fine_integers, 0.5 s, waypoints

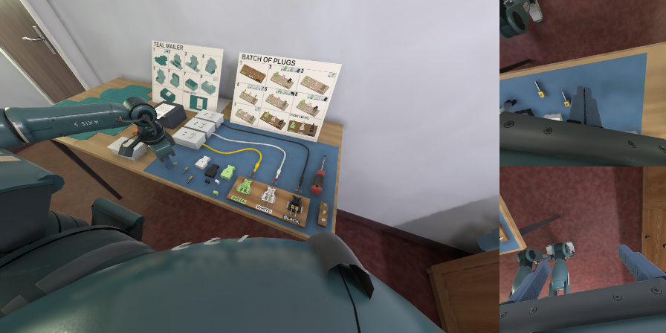R 329 -350 201, 0 0 -100, 0 -100 0, 110. L 352 445 43, 0 1 -100, 40 92 0, 0. Base. Head 23 49. Camera 101 31 481, 61 26 -75, 39 -92 0
32862,-35010,20099,-31412,-14,0,11000,35154,44461,4308,-6387,-30737,-82,30,0,0,0,3990,8488

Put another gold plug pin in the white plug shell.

32871,-35024,20092,-31412,-15,-2,11000,35256,24674,5671,-2814,-31278,29,0,-1,1,0,3973,8487
